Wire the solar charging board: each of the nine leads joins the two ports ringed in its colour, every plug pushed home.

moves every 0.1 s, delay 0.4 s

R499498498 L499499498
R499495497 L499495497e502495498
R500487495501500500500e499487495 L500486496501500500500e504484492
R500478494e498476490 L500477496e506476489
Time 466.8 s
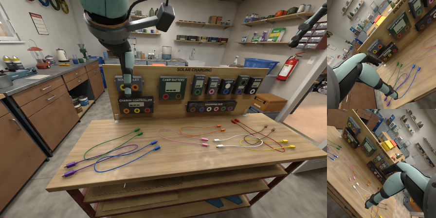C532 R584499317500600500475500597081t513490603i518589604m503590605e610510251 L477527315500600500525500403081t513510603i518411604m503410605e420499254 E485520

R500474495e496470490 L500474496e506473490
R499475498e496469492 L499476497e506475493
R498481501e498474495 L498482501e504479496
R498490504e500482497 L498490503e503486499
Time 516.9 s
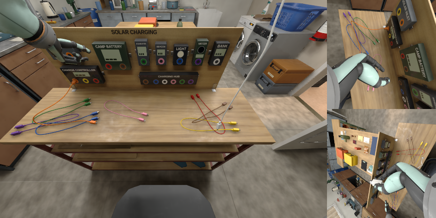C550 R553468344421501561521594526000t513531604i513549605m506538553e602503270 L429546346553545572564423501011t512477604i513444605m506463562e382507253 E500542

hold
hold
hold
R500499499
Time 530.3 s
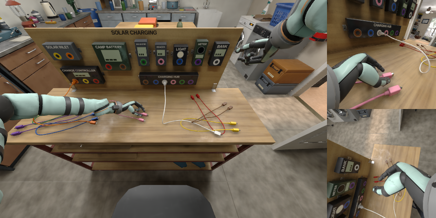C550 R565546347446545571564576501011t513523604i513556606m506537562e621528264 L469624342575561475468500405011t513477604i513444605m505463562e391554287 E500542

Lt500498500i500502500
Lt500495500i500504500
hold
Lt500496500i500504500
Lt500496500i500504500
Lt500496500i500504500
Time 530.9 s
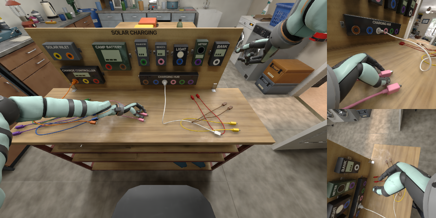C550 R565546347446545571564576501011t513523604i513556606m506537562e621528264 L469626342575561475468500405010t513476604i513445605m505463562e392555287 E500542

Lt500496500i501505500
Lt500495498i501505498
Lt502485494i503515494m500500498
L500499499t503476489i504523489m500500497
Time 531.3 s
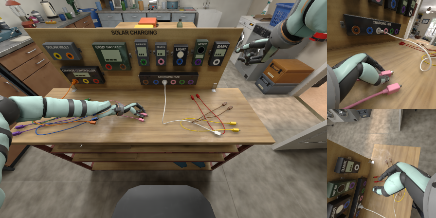C550 R565546347446545571564576501011t513523604i513556606m506537562e621528264 L469626342575561475468500405003t513471605i513449605m505463562e392555287 E500542

L499498499t503475488i504524488
L494492501i504524488m500500497
L487485503m500500497
L480480505
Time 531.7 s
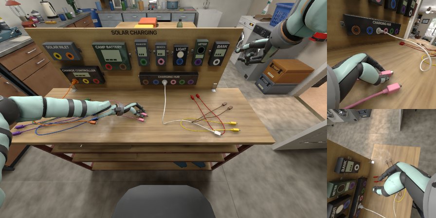C550 R565546347446545571564576501011t513523604i513556606m506537562e621528264 L469626342575561475468500405001t513470604i514451605m505463561e392555287 E500542

L477475507m500500497
L481467506
L487460503
L492456501m500500498
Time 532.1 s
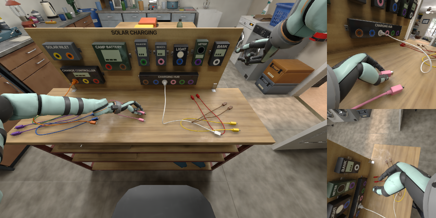C550 R565546347446545571564576501011t513523604i513556606m506537562e621528264 L466622343575561475468500405000t513469604i513451605m505463558e391552286 E500542

L495458501
L497473500
L499490499m500499498
hold
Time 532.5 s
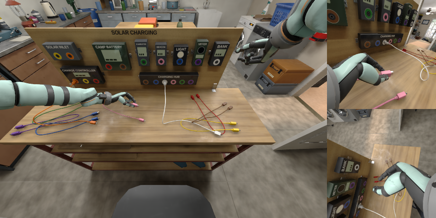C550 R565546347446545571564576501011t513523604i513556606m506537562e621528264 L458605345575561475469500405000t513469604i513451605m505463555e388536282 E500542

hold
hold
Rt500499500i500501500 L510498503492492494500
L520498507484484489500
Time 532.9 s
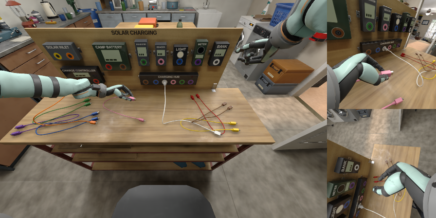C550 R565546347446545571564576501011t513523604i513556606m506537562e621528264 L457598346575561475468500405000t513469604i513451605m505462553e388532281 E500542

L524498508481481487500
Ri500501500 L524498507480480487500
L524499507480480487500
L524498507481480487500
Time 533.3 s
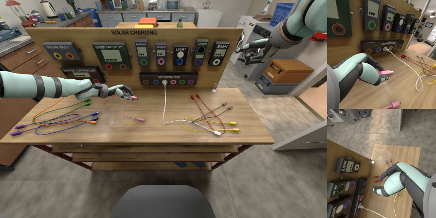C550 R565546347446545571564576501011t513522604i513556606m506537562e621528264 L460598347580555476476494403000t513469604i513451605m505462553e389532282 E500542

L524498506481481487500
L524498506481481487500
L525498506481480487500
R498501500500500501500 L525498506481480487500
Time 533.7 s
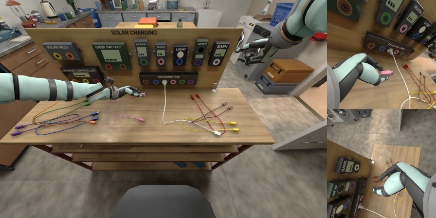C550 R565546347446545571564576501012t513522604i513557606m506537562e621528264 L471597351594532490501466406000t513469604i513451605m505462553e391537285 E500542

R487514506500500505500 L523497507482480486500
R477527512500500508500 L524496507482480486500
R472534515500500510500 L525496508481480487500e523527511
R471535516500500511500 L526496507481480487500e527520513
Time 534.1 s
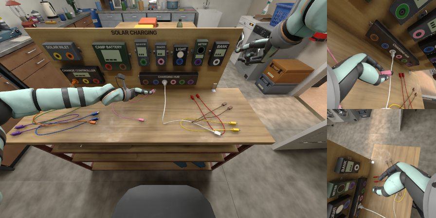C550 R565546347445545571564577501012t513522604i513557606m506537562e621528264 L483597355598513512517439423000t513469604i513451605m505462553e390552286 E500542

R471535516500500511500 L527496506481480487500e530518513
R471534515500500511500 L527496506481480487500e533515513
R471534514501500511500 L526496506481480487500e535511514
R471534514501500510500 L526496506481480487500e536507513
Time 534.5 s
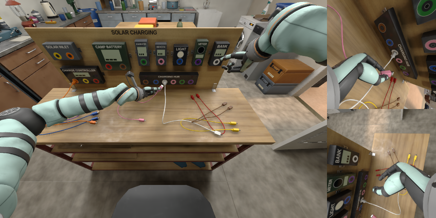C550 R554560353440537570553585500012t513522604i513557606m506537562e618536272 L494595360591500542521414454000t513469604i513451605m505462553e400571290 E500542

R471534515500500510500 L523498507481480487500
R471534516500500511500 L520502509482482488500t505476489
R471534515501500511500 L515516516489488492500
R473532513501500510500 L510527523496495496500
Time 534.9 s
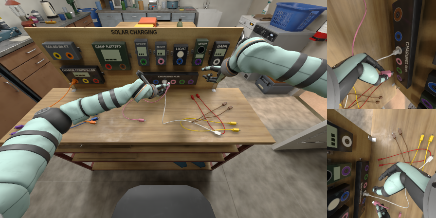C550 R542573359435528570540592500012t513522604i513557606m506537562e615544278 L504594364576499565513402483000t513469604i513451605m505462553e410575294 E500542

R478525510500500508500 L504526522499499499500
R484517507500500506500 L499517517
R490509504 L498508510t502475489i505525488
R495504501 L499503504
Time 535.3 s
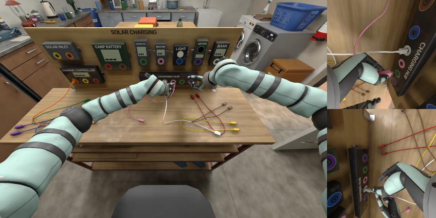C550 R529588366431518570525597500012t513522604i513557606m506537562e607557286 L512599371560504580499400506000t514469604i513451605m505462553e425578298 E500542

L499501501
R499499499
hold
Lt503474488i505526487
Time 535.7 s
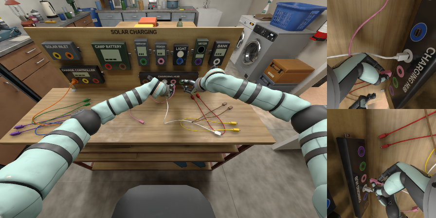C550 R524595370430513570518598500012t513522604i513557606m506537562e602565288 L513606378560504580499400506000t514469604i513451605m505462553e431581297 E500542

hold
hold
hold
hold
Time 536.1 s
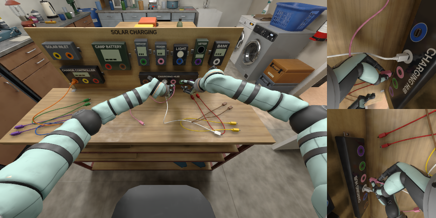C550 R523596370430513570518598500012t513522604i513557606m506537562e602565289 L513607378560504580499400506000t513469604i513451605m505462552e432582297 E500542

R499498499 L498497499
hold
L499498499
hold
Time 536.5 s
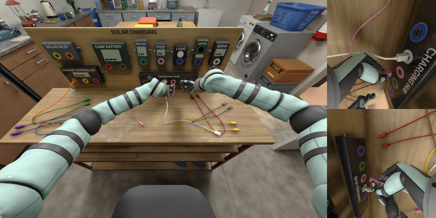C550 R523596370430513570518598500012t513522604i513557606m506537562e602565289 L513607378560504580499400506000t513469604i514451605m505462552e432582297 E500542

R499498499
R499499500
R497501504 L499498504499499500500
R494504508 L499497509499499501500
R493505511 L499498508
R494506511 L499498505
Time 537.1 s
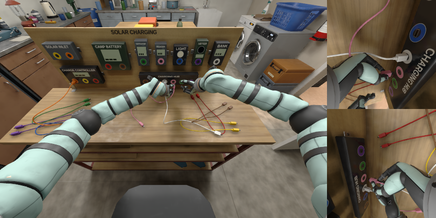C550 R523596370430513570518598500012t513522604i513557606m506537562e602565289 L512607378560504580499400506000t513469604i514451605m505462552e432581297 E500542

R495509507 L499498505
R497511504 L499498504
R498512502 L500498503
R499512500 L500498503
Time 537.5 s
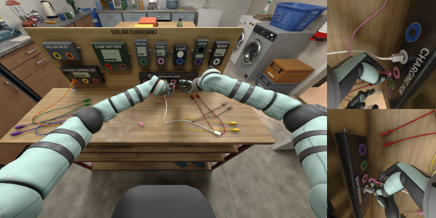C550 R521598374430513570518598500012t513522604i513557606m506537562e598566291 L512606381559506580500400507000t513469604i514451605m505462552e434580298 E500542

R499507498 L499498502
L499498502
R500500499
hold
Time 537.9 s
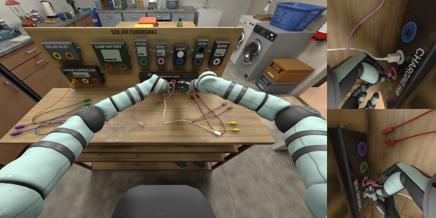C550 R520603376430513570518598500012t513522604i513557606m506537562e595569292 L512606384559505580500400507000t512469604i514451605m505462552e436579299 E500542

hold
hold
hold
R492499502t500503500i500497500
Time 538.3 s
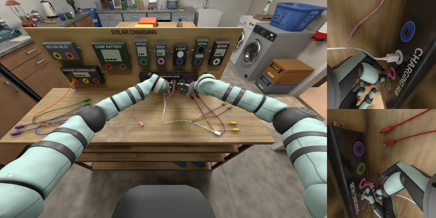C550 R520605377430513570518598500012t513522604i513557606m506537562e595571292 L512606385559506580500400507000t512468604i514450605m505462552e436579299 E500542

R486501505t500505500i500494500
R484502506
R485501505t499505500i500494500
R490500502t499504500i500494500 L499498500500500500500
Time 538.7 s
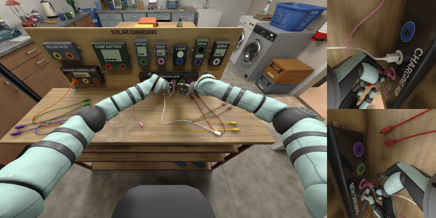C550 R520605377430513570518598500012t513522604i513557606m506537562e594571293 L512606385559506580500400507000t512468604i514450605m505462552e436579299 E500542

Rt500504500i501494500
Rt500504500i501493500
Rt500504500i500499499
Rt500504500
